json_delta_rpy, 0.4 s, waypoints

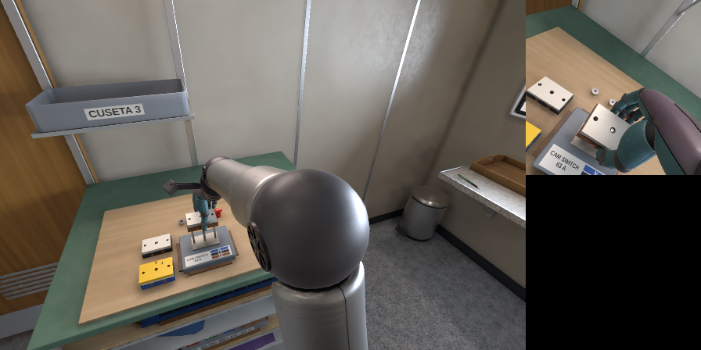R 588 104 126, -3 14 -99, 100 7 -2, 54, tips 16 13 124, 21 81 125, 4 81 125, -13 79 121, -28 79 110. Base. Camera 25 124 626, 79 -29 -55, -34 -94 0

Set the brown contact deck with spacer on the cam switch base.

{"arm": {"position": {"x": -0.7, "y": -0.1, "z": -43.2}, "rotation": {"roll": 0.0, "pitch": 0.0, "yaw": -0.1}, "grip": 0.40, "thumb": {"thumb_x": -0.3, "thumb_y": 13.7, "thumb_z": -1.0}, "index": {"index_x": 0.6, "index_y": -7.4, "index_z": -0.1}, "middle": {"middle_x": 0.1, "middle_y": -3.2, "middle_z": -0.5}, "ring": {"ring_x": 0.2, "ring_y": -1.3, "ring_z": 0.6}, "little": {"little_x": 0.1, "little_y": -0.1, "little_z": 0.0}}, "base": {"forward": -0.2, "left": -0.1, "turn_left": 0.0}}
